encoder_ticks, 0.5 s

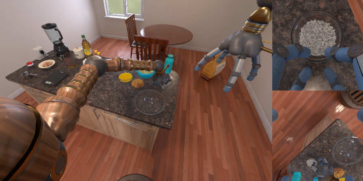R joints 49 109 -77 103 112 -98 -33, 645 -214 1360, 0 0 -100, 0 100 0, 195, tips 0 -110 179, 109 0 179, 0 109 179, -109 0 179. L joints 24 82 -104 73 -109 52 -10, 904 51 977, 40 -17 -90, 32 -90 31, 46, tips 0 33 179, 33 0 179, 0 -33 178, -32 0 178. Torso joints 441. Camera 116 25 1685, 65 23 -73, 33 -95 0
2611,3292,1173,3218,3319,936,1673,195,0,-110,179,109,0,179,0,109,179,-109,0,179,2317,2986,864,2880,811,2640,1939,46,0,33,179,33,0,179,0,-33,178,-32,0,178,441

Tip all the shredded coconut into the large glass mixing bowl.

2612,3292,1173,3218,3319,936,1673,195,0,-110,179,109,0,179,0,109,179,-109,0,179,2304,2964,855,2850,803,2622,1930,38,0,30,179,30,0,179,0,-31,178,-30,0,178,441
